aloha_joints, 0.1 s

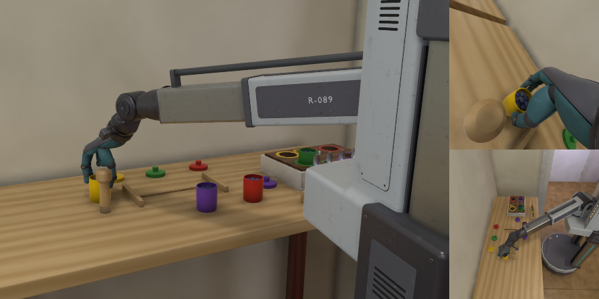R joints -40 82 202 1 -44 -1, 641 521 54, 1 0 -100, 76 65 1, 53, tips 15 12 122, 24 82 123, 6 80 123, -9 31 78, -18 32 70. Torso joints 713. Base. Camera -598 592 464, 92 -30 -26, -31 -95 2
[-0.699, 1.425, 0.202, 0.013, -0.771, -0.020, 0.57, 0.015, 0.012, 0.122, 0.024, 0.082, 0.123, 0.006, 0.080, 0.123, -0.009, 0.031, 0.078, -0.018, 0.032, 0.070, 0.713, 0.000, 0.000, 0.000]

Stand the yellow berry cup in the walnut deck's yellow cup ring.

[-0.699, 1.425, 0.201, 0.013, -0.771, -0.020, 0.50, 0.015, 0.015, 0.122, 0.024, 0.077, 0.123, 0.006, 0.074, 0.123, -0.009, 0.031, 0.077, -0.018, 0.033, 0.070, 0.713, 0.000, 0.000, 0.000]
